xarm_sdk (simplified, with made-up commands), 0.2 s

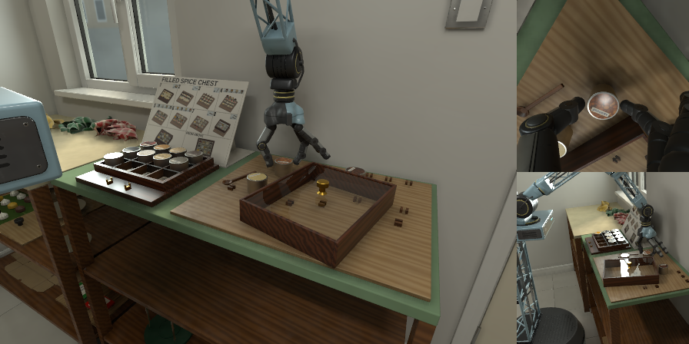R 781 36 60, 2 -2 -100, 77 -64 3, 61, tips 0 -44 176, 30 125 157, 0 41 178, -30 124 157. Base. Camera 94 -457 381, 69 60 -40, 66 -76 0
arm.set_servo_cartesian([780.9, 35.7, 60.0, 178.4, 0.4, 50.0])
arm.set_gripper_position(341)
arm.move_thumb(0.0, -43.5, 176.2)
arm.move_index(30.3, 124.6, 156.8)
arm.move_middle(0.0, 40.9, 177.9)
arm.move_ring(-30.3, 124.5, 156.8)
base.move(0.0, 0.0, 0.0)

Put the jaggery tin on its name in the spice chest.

arm.set_servo_cartesian([780.9, 35.2, 59.2, 178.3, 0.4, 49.9])
arm.set_gripper_position(292)
arm.move_thumb(0.0, -38.1, 176.2)
arm.move_index(30.3, 124.7, 157.0)
arm.move_middle(0.0, 36.0, 177.9)
arm.move_ring(-30.3, 124.2, 157.1)
